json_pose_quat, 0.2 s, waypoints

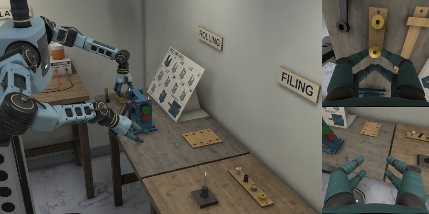R 461 -217 977, 66 38 -64, 50 -87 0, 47, tips 19 -31 131, 19 32 131, -19 31 131, -19 -31 131. L 432 428 853, -1 0 -100, 95 30 0, 21, tips 19 17 130, 19 -19 131, -19 -6 127, -19 5 126. Base. Camera 386 -1447 1681, 12 89 -44, 99 -13 0
{"right": {"position": [0.461, -0.217, 0.977], "rotation": [0.109, -0.875, -0.234, -0.408], "gripper": 0.047, "thumb": [0.019, -0.031, 0.131], "index": [0.019, 0.032, 0.131], "middle": [-0.019, 0.031, 0.131], "ring": [-0.019, -0.031, 0.131]}, "left": {"position": [0.432, 0.428, 0.853], "rotation": [0.003, -0.593, -0.805, 0.001], "gripper": 0.021, "thumb": [0.019, 0.017, 0.130], "index": [0.019, -0.019, 0.131], "middle": [-0.019, -0.006, 0.127], "ring": [-0.019, 0.005, 0.126]}, "base": [0.000, 0.000, 0.000]}

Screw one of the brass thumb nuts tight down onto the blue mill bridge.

{"right": {"rotation": [0.109, -0.875, -0.233, -0.410], "thumb": [0.019, -0.032, 0.131]}, "left": {"position": [0.440, 0.400, 0.904], "rotation": [0.003, -0.473, -0.881, 0.002], "gripper": 0.006, "thumb": [0.019, 0.000, 0.123], "index": [0.019, 0.007, 0.119], "middle": [-0.019, 0.006, 0.120], "ring": [-0.019, -0.006, 0.121]}}
